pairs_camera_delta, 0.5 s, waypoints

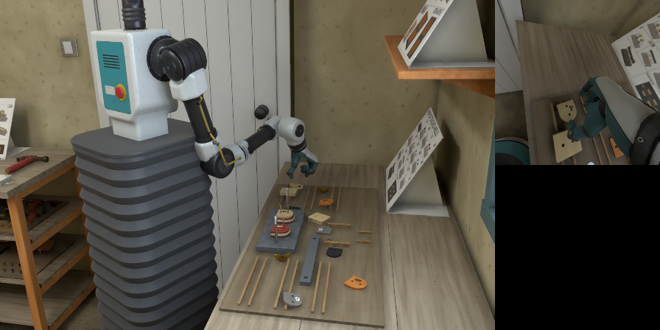R 189 44 1794, -18 92 35, 80 -7 59, 38, tips 15 10 114, 15 83 115, 6 44 74, -10 40 66, -21 39 60. Base. Camera 1486, -4 -95 -32

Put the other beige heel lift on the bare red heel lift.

position x=-4 y=+31 z=+13 rotation rx=+0.7 ry=-0.9 rz=-1.3 thumb thumb_x=+0 thumb_y=+0 thumb_z=-1 index index_x=+0 index_y=+0 index_z=+0 middle middle_x=+0 middle_y=+0 middle_z=+0 ring ring_x=+0 ring_y=+0 ring_z=+0 little little_x=+0 little_y=+0 little_z=+0 | base forward=+0 left=+0 turn_left=+0.0
